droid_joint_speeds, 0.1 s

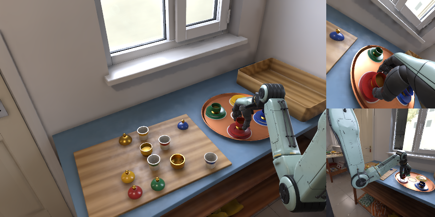R joints 32 0 118 7 -82 -10, 503 -218 823, 0 0 -100, 93 -37 0, 46, tips 20 23 149, 31 87 150, 8 88 149, -13 52 67. Torso joints 616. Base. Camera -27 502 1543, 69 -41 -60, -54 -84 -4

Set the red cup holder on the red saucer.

[-0.01, -0.04, -0.08, 0.00, 0.12, -0.01, 0.73, 0.000, 0.000, 0.000, 0.000, 0.000, 0.000, 0.000, 0.000, 0.000, 0.000, 0.000, 0.000, 0.000, 0.000, 0.000, 0.00]
